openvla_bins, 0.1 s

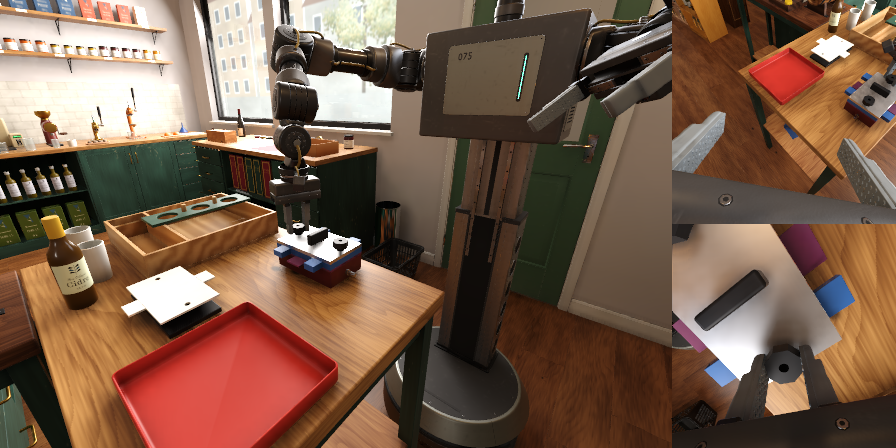R -94 8 753, 2 92 38, -89 19 -42, 31. L 283 -133 366, -79 61 10, 0 -17 99, 110. Camera 382, -2 -92 -38

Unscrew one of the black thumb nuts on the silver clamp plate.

128 128 128 127 86 111 1 128 128 128 128 128 128 255
